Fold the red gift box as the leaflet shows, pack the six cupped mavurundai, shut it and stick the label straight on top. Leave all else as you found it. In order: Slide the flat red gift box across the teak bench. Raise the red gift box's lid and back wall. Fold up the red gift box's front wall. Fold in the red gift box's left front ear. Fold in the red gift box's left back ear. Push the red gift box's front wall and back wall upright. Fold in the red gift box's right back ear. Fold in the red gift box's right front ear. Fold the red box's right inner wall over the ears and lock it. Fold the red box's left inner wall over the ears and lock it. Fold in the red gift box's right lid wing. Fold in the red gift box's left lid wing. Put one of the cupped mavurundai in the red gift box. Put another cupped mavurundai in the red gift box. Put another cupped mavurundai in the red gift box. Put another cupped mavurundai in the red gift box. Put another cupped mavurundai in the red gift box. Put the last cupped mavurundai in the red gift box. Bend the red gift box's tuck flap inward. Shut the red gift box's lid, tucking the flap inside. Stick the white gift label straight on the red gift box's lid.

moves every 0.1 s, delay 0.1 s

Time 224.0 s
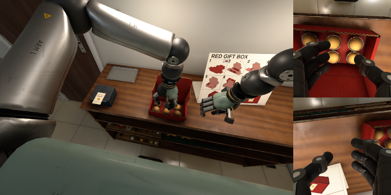C555 R576615311488599511403486519031t500475645i523524647m500524647r477524647e640531257 L520620324502600499402502522042t500530645i523472646m500471647r477471647e446519329 E511555

L443494498501499497500e438498495
L444494503502498496500e434500489
L442494505502498496500e430502483
L442494506502498495500e429506476
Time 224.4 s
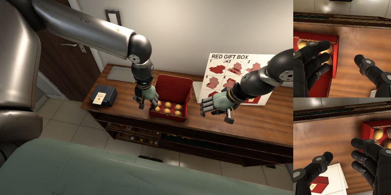C555 R577615311488599511403486519031t500475645i523524647m500524647r477524647e640531256 L496617324508600502402508520042t500531645i523472646m500471647r477471647e417519324 E511555

L442494506503498495500e430509469
L446495505503498496500e437512466
L467497503501499498500e464509478
hold
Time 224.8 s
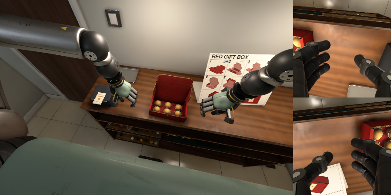C555 R577615311488599511403486519031t500475645i523524647m500524647r477524647e641532257 L475616327515599506403513518042t500531645i523472646m500471647r477471647e395522313 E511555

L501499500
hold
hold
hold
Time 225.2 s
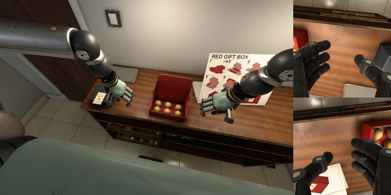C555 R577615312488599511403486519031t500475645i523524647m500524647r477524647e640531257 L472615328515599505403514518042t500531645i523472646m500471647r477471647e392523311 E511555

L499500499
R499500499e500499502 Le501499501
Re500496503 Le501497502
Re500494503 Le501495503
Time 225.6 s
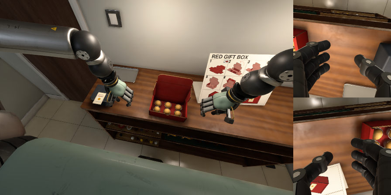C555 R577615312488599511403486519031t500475645i523524647m500524647r477524647e641532257 L472616328515599506403514518042t500531645i523472646m500471647r477471647e392523311 E511555

R500500499e500493503 Le502494504
Re500493504 Le502494505
Re500490504 Le502492505
Re500490504 Le502492505
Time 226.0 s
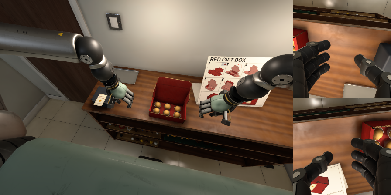C555 R577620312488599511403486519031t500475645i523524647m500524647r477524647e640534258 L472621328515599505402513518042t500531645i523472646m500471647r477471647e393526312 E511555

Re500490504 Le502492505
R500500498e499490504 Le502491505
Re499490504 Le503491505
Re499490505 Le503491504
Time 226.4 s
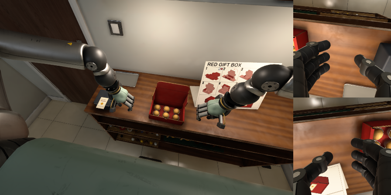C555 R577630311488599511403486519031t500475645i523524647m500524647r477524647e640537259 L472630328515599505402513518042t500531645i523472646m500471647r477471647e394530315 E511555

R500499499e499490504 Le502492504
R500498499e499490504 Le502492504
Re499492504 Le502493503
Re499495503 L500499499e501495502
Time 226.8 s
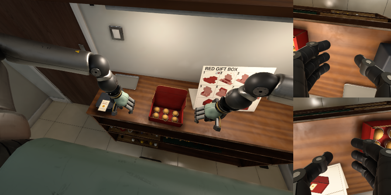C555 R577637311488599511403486519031t500475645i523524647m500524647r477524647e640541261 L472638327515599505402513518042t500531645i523472646m500471647r477471647e395534316 E511555

Re499498502 Le500498501
Re499499502 Le500499501
hold
hold
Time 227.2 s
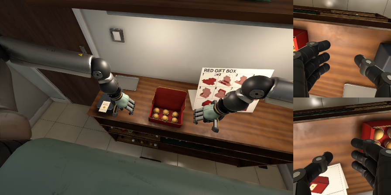C555 R577639311488599511403486519031t500475645i523524647m500524647r477524647e640542261 L472640327515599505402513518042t500531645i523472646m500471647r477471647e396536317 E511555

hold
hold
R491496507508488506500i500499500 L509500512491501492500t500503500i500496500m500497500r500497500
R482494515515476512500t500505499i500497499m500497499r500497499 L519502526481501484500t500507500i500493500m500494500r500494500
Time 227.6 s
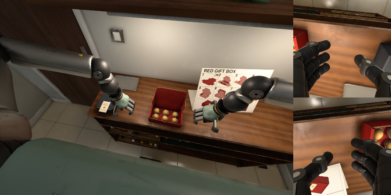C555 R576639312486598512403485516031t500475645i523524647m500524647r477524647e640542261 L472640328516599504403515518042t500531645i523472646m500471647r477471647e396536317 E511555

R479493518518471515500t500501500i500498500m500499500r500499500 L523502532478501481500t500510500i500490500m500491500r500490500
R479493519518471515500t500505499i500497500m500497500r500497500 L524502533478501480500t500512500i500489500m500489500r500489500
R480493520519470516500t500510497i500495499m500495499r500495499 L524502533477501480500i500491500m500491500r500491500e527519518
R479494519519471515500t500499500i500501500m500500501r500500501 L523503531478501481500e536522521
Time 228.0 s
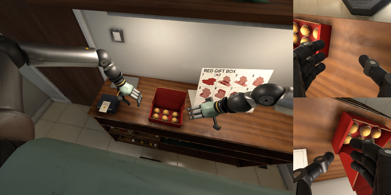C555 R566636321458587524411466469026t500478644i523521647m500522646r477522646e644547251 L483641342543586472412546508061t500540645i523461646m500461647r477461647e398543319 E511555

R474497514519472509500t500497501i500502500m500501500r500501500 L522504529479501481500e543527521
R471498509519473503500e494503517 L522504529480500482500e552528520
R486491503517477499500 L523505530484500486500
R507481499514483497500 L524507529490500491500
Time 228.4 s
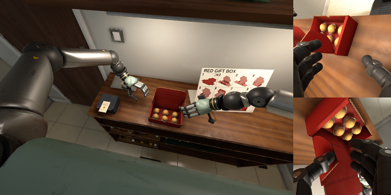C555 R556634326438575524440474424027t500477645i523522646m500522646r477522646e644549252 L495644356563557446429569490069t500544645i523457646m500457647r477457647e423556329 E511555

R507473500514485496500 L529510523494500494500
R490466507516484494500 L536512516
R476461514517483493500 L542513505
R470460517518482493500 L546513492501500500500
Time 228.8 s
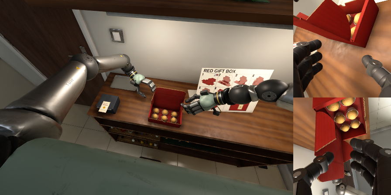C555 R554622328438574526456495410027t500477645i523522646m500522646r477522646e643546251 L507648364565550443432572486069t500544645i523457646m500457647r477457647e442565331 E511555

R468465519516484494500e489482527 L548512482502500500500
R467475520512489495500 L548511479502500500500
R465486524508493497500 L538508482
R463497528504497499500 L518503490
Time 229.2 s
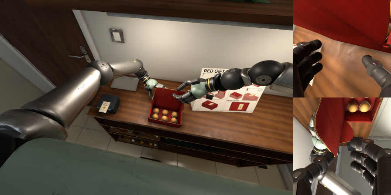C555 R539609339438573529478519404028t500477645i523522646m500522646r477522646e637539266 L530654356565551443432573488069t500544645i523457646m500457647r477457647e457572328 E511555

R469502524
R483501511 L497499500
hold
hold
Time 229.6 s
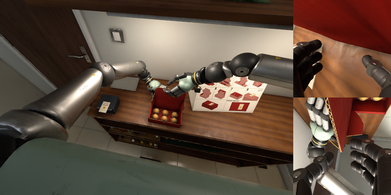C555 R531610345438573529478520404028t500477645i523522646m500522646r477522646e632539274 L531655356565551443432573488069t500544645i523457646m500457647r477457647e458572327 E511555

hold
hold
hold
R499500501
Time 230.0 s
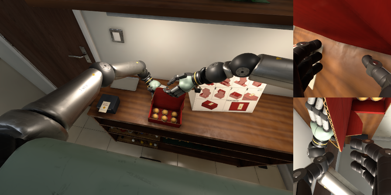C555 R531610345438572530478520405028t500477645i523522646m500522646r477522646e631539274 L531654356565551444432573488069t500544645i523457646m500457647r477457647e457572328 E511555

R499500500
hold
hold
hold
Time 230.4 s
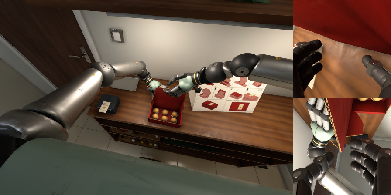C555 R531610345438572529478520404028t500477645i523522646m500522646r477522646e631539274 L531655356565551443432573488069t500544645i523457646m500457647r477457647e457572328 E511555

R499510500t500501500i500499500m500499500r500499500 L498498497
R498520500500499499500t500505500i500496500m500496500r500496500
R497524500e495510508 L497499497
R497521500t500505500i500496500m500496500r500496500e495509507 L497499496501501499500
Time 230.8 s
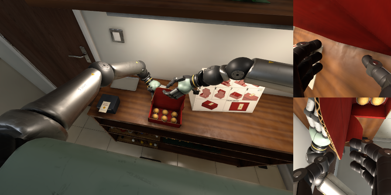C555 R531616345438573529479520404024t500478645i523520646m500520646r477520646e631541275 L531654356565551444432573488069t500544645i523457646m500457647r477457647e456572328 E511555

R498514500t500505500i500496500m500496500r500496500e497506505 L497499495
Rt500505500i500496500m500496500r500496500 L497498496
Rt500505500i500496500m500496500r500496500 L497499495
Rt500505500i500496500m500496500r500495500 L497499496
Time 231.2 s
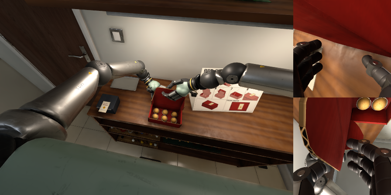C555 R530621346438573529479520404014t500484645i523516646m500516646r477515646e630543277 L530654354565551443433573489069t500544645i523457646m500457647r477457647e454571329 E511555

Rt500505500i500496500m500496500 L498499497
R499500497502499500500t500505500i500496500m500495500r500495500
R497502487512499498500t500505500i500496500m500495500r500495500 L498499497502500499500
R494504476523500495500t500503500i500495500m500495500r500495500 L498499495503500498500
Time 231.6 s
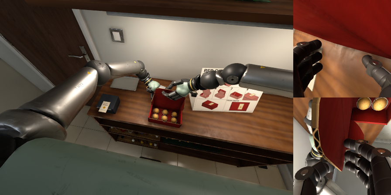C555 R530621345438572531480524405005t500489645i523512646m500511646r477511646e630543276 L530654354565551444433574490069t500544645i523457646m500457647r477457647e453571329 E511555

R493505475530500493500t500499500i500501500m500495500r500495500 L497498494502500498500
R494506479532500493500t500502499i500499500m500498500r500498500 L498498495502500498500
R496508484532500493500t500513494i500494498m500495498r500496498e508538480 L498499497502500498500
R497510488530500493500t500526487i500487495m500491496r500491495e502541485
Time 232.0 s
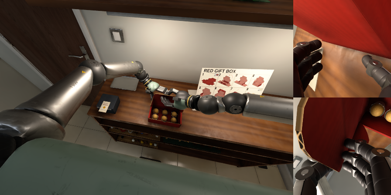C555 R528623337444557560484563424002t500487646i523512647m500507647r477506647e636553268 L529654353566551446435576492069t500544645i523457646m500457647r477457647e448571330 E511555

R498511490529500493500t500533480i500482492m500487493r500487493e496549487
R498513492529500493500t500531481e490555489
R499516494531500493500i500481491m500486493e483556493
R500518495534501492500i500482492e476556497
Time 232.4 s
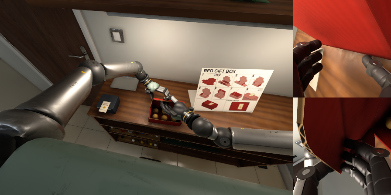C555 R527626333447531579490590458000t500490645i523510647m500506646r477502644e635572262 L529654353567551446436576493069t500544645i523457646m500457647r477457647e447571330 E511555

R500521498537501491500e470556499 L499499499
R501523500540501490500i500486494r500490495e465554500
R501522503542501490500e461555493
R501520503539501491500i500490495r500486493e462551485 Lt500501501
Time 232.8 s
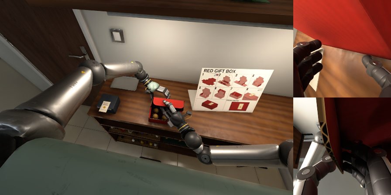C555 R527632334449482584503597522000t500490645i523505645m500505645r477505645e621599260 L529654353567551446436576493069t500544645i523457646m500457647r477457647e448571330 E511555

R500514500522501494500e475532488
R500508499507501498500
Lt500501500
hold
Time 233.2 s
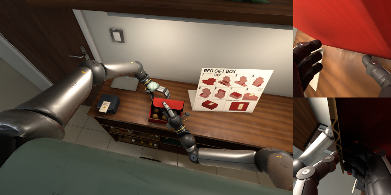C555 R528634334449467579508590542000t500490645i523504645m500505645r477505645e615607257 L529654353567551446436576493069t500544645i523457646m500457647r477457647e448571330 E511555

R500503499495501500500t500522488i500495498m500491496r500489495 L499499500
R500497496482501503500t500507497i500498499m500497499r500497499 L497495505
R499491493469500507500t500499500i500501500m500501500r500501500 L494491509499499502500
R499488493465500508500 L491490509497494511500
